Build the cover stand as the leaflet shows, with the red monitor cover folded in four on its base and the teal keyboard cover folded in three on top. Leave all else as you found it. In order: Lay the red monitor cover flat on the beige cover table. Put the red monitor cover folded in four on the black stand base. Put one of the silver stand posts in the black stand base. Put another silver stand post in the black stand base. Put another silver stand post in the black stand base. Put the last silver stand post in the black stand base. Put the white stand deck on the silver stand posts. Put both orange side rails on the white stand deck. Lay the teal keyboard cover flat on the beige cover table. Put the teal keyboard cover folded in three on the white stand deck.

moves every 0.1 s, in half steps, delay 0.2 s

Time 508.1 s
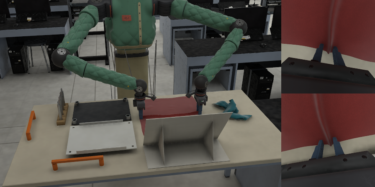C527 R492754666500600500510500400030e375656687 L586754676500600500490500600022e658638760

R497510503500500500490 L499508503500500500490
R497510503500500500490 L497508503500500500494
R497510503500500500490 L497508503499500498494
R497510503500500500490
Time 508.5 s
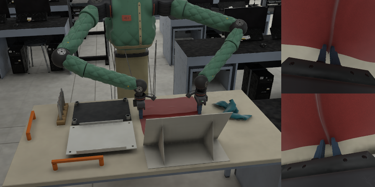C527 R492754666500600500510500400021e375656687 L586754675500600500490500600007e658638760

R496510502500500500494
R496510502500500500494
L499508503500500500490
hold
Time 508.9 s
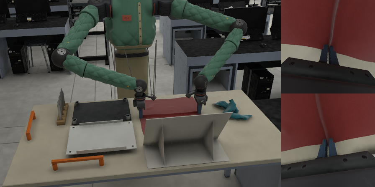C527 R492754666501600500510500400006e375656687 L586754676501600500490501600006e658638760

hold
R495510504501500502490
hold
hold
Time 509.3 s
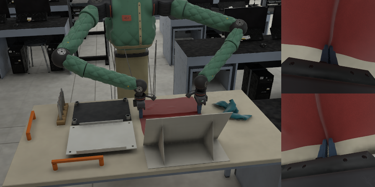C527 R492754666501600500510500400003e375656687 L586754676500600500490500600003e658638760

R496510506500500500500
hold
hold
R496498511 L497496508
R495484518 L496480515
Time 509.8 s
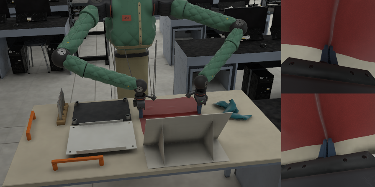C527 R492754666500600500510500400003e375656687 L586754676500600500490500600003e658638760

R494452529e493478494 L495450528
R494420540e487462491 L494418540
R493404547e485458491 L494402549
R490400551 L493398552
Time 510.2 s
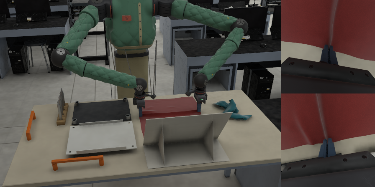C527 R492750669500600500510500400003e373654686 L586750678500600500490501600003e660636763

R491398548 L492398550
R493398547 L492398550e519460537
R493400547501498502500 L492400550
R493398547e496456491 L494398549503498501500
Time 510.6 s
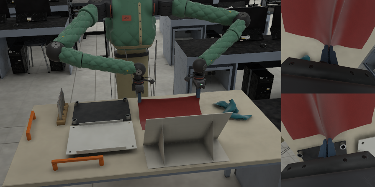C527 R490729679500600499510499400003e367644685 L584729689501600499490501600003e666627774

R494398549e491452491 L492398550
R492394550e496448491 L493394552
R492398550e498454492 L493398552
R493402547e498456492 L493400547
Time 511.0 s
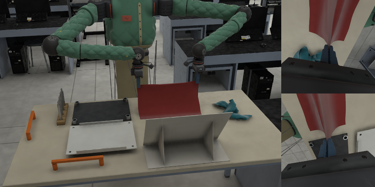C527 R489708689500600499511499401003e365634684 L583707699500600499489501599003e670619785

R494426529e504466494 L495424531
R496458506 L497456508
R501502473 L501504473
R505542445 L505542443
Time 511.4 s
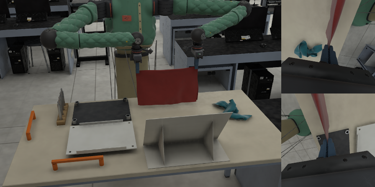C527 R488688698500600499511499401003e364625683 L582688708500600499489501599003e672614795

R507566429 L506566427
R507574424499500498500 L507572424
R507576424e515534500 L507574424e476524425
R505576425e521532497 L505574425e474524424
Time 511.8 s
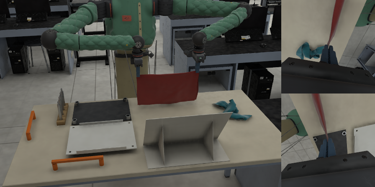C527 R490695688499600501511501401003e365628683 L584695698500600501489499599003e670616786

R506574422 L507574424e471528423
R506578422 L508578422
R508576422 L507576420
R507578420 L507576420
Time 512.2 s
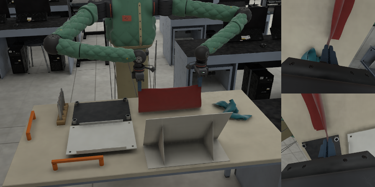C527 R491711671500600501511501401003e368634683 L585711682500600501489499599003e666621772

R507578420 L508574422
R508576422e548536493 L508576422e454538424
R508576422e554536493 L508576422
R507572424e555538495 L507572424
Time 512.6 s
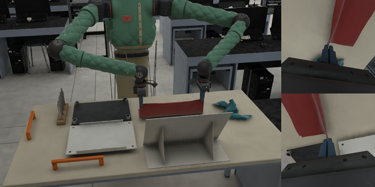C527 R493728654500600501511501401003e374642682 L587728664500600501489499599003e659628759

R506568431e556542496 L505566429
R505554438e553534495 L505554438
R504542452e548526495 L504540452
R503530463 L505528463
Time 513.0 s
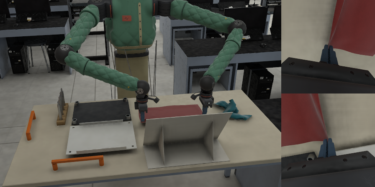C527 R495744637500600501511501401003e383649682 L589744648500600501489499599003e650636746

R504516474 L504516474
R500508487 L500510487
R497502495
R497500499
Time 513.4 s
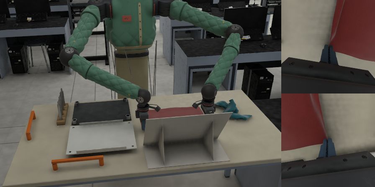C527 R496752629500600500511500401003e388652681 L590752639500600500490500599003e645640740

L498496501499500498500
L498498501
hold
hold
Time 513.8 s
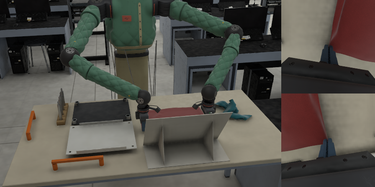C527 R496753628500600500511500401003e389653681 L590752638500600500489500599003e644640739

hold
R499496503500500500523 L499496503500500500523
hold
R498498501
hold
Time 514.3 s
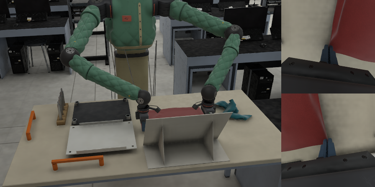C527 R496753628500600500511500401003e389653681 L590752638500600500490500599003e644640739

L496496502
hold
hold
hold
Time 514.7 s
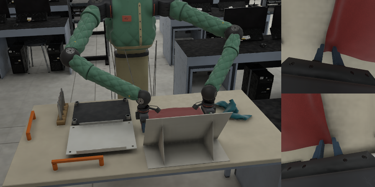C527 R496753628500600500511500401026e389653681 L590753638500600500489500599026e644641739

hold
hold
R499496503
hold
R497496503
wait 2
R498482501500500500523 L498482501500500500523
R501466502 L497466503500498500500
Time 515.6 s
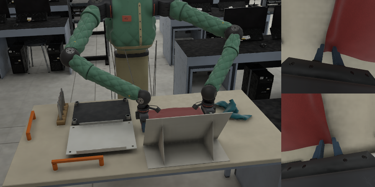C527 R496753628500600500511500401026e389653681 L590753638500600500489500599026e644641739

R505450502500506500500 L492450510500494500500
R513444505500514500500 L483444521500486500500
R529454506500530500500 L464452536500470500500e502490499
R545474508500544500500 L447472553500456500500e499498498
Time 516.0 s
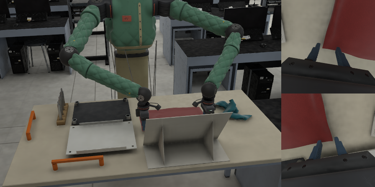C527 R497747628500600500509500400049e388650680 L590747639500600500488500599049e646638741

R553488506500552500500 L439488563500448500500e502504504
R556492507500554500500 L436494567500444500500
R557492509498556501500e564516495 L432492568500444500500
R558492511498556501500e566514496 L432490568500444500500
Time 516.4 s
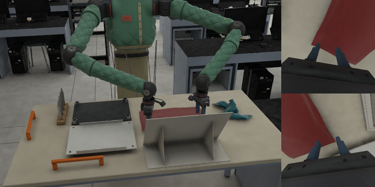C527 R505741629500600500481500402049e394650679 L580741649500600500460500592049e649636744

R557490509499556498500e565518499 L432490568502444499500
R557492509499556498500e566520500 L433492570503444501500
R559490508500556500500 L431492571501442502500
R556490507500554500500 L436492567500444500500
